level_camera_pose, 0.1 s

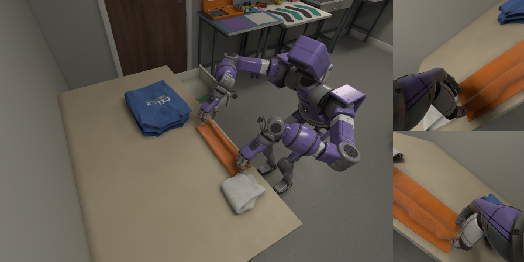R 84 842 880, 3 100 2, -84 3 -54, 33, tips 15 23 124, 21 71 126, 4 71 125, -12 71 122. L 237 840 605, 2 100 2, 88 -3 48, 33, tips 15 -23 124, 21 -71 125, 4 -71 125, -13 -72 122. Base. Camera 1697, 1 73 69, 100 -2 0
R521710470503600502416503446033t500500500i500500500m500500500r500500500 L559710401502600502588497548033t500500500i500500500m500500500r500500500 B500500500

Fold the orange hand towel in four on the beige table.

R521706470500600500421500438042t500494500i500506500m500506500r500506500 L559706401500600500588500548038t500503500i500497500m500497500r500497500
